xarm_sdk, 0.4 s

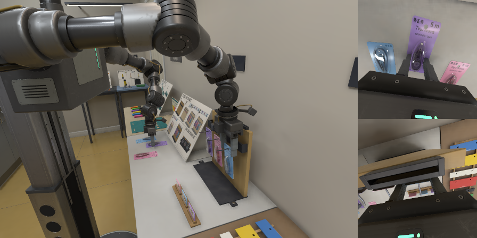R 619 -113 198, 6 2 -100, 28 -96 0, 58. L 276 329 13, 0 0 -100, 17 -99 0, 32. Base. Camera 448 -710 543, 0 94 -34, 100 -2 -5
right.set_servo_cartesian([619.1, -112.7, 198.0, 180.0, -3.8, 16.5])
right.set_gripper_position(445)
left.set_servo_cartesian([275.6, 328.7, 13.3, -179.9, 0.1, 9.9])
left.set_gripper_position(246)
base.move(0.0, 0.0, 0.0)

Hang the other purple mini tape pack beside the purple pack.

right.set_servo_cartesian([619.2, -112.8, 198.2, 180.0, -3.7, 16.5])
right.set_gripper_position(561)
left.set_servo_cartesian([300.2, 302.2, 71.0, -180.1, -3.7, 2.8])
left.set_gripper_position(209)
base.move(0.2, 0.0, 0.0)
